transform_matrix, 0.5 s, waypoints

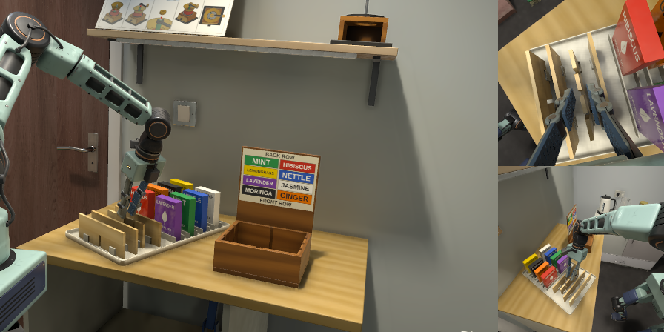R 535 -127 98, 24 32 -92, 81 -59 0, 24. Base. Camera -654 -468 503, 98 1 -21, 3 -100 8
matrix: 0.542 0.806 0.238 0.535 0.738 -0.593 0.323 -0.127 0.402 0.000 -0.916 0.098; gripper: 0.024
base: 0.000 0.000 0.000

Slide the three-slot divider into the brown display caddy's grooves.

matrix: 0.543 0.805 0.239 0.536 0.737 -0.593 0.322 -0.124 0.402 0.001 -0.916 0.075
